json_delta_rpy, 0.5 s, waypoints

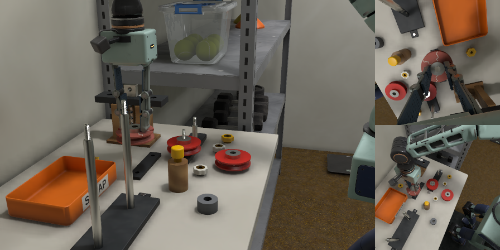R 526 197 125, -1 0 -100, 98 22 -1, 33. Base. Camera 22 854 405, 47 -82 -34, -87 -49 -1

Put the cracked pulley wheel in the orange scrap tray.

{"arm": {"position": {"x": 55.2, "y": 106.6, "z": -20.8}, "rotation": {"roll": 0.3, "pitch": -0.3, "yaw": 0.0}, "grip": 0.16}}
